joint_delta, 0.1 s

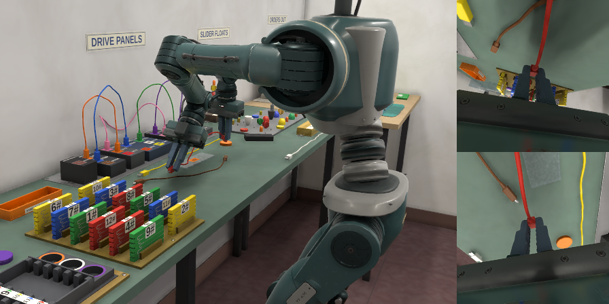R joints 97 53 -116 108 81 -74 -28, 438 -274 870, 4 -12 -99, 99 -9 5, 11. L joints 90 -7 -121 74 91 -100 -6, 434 55 856, 2 65 -76, -100 -6 -8, 11. Torso joints 391. Base. Camera -257 1203 1282, 40 -87 -28, -90 -43 4

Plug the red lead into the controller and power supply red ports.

R523503536514523500594489 L552540541545518517582489 T502 B500500500
